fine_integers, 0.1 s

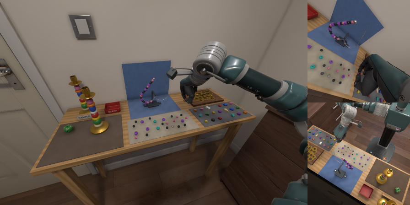R 491 -296 133, -3 -12 -99, 99 -16 -1, 1, tips 17 34 106, 18 57 108, 6 43 68, -10 41 61, -21 40 55. Base. Head -18 33. Camera 137 -31 401, 79 -25 -55, -30 -95 0
49100,-29552,13312,23376,19926,-1543,89,1736,3433,10626,1843,5695,10792,642,4348,6829,-955,4080,6063,-2114,4012,5469,0,0,0,-3082,5826

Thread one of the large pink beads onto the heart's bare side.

50501,-27306,18551,22082,20922,-2040,16,1743,3652,10556,1840,5449,10670,635,4349,6819,-965,4100,6052,-2079,4014,5460,-22,-11,0,-3089,5826
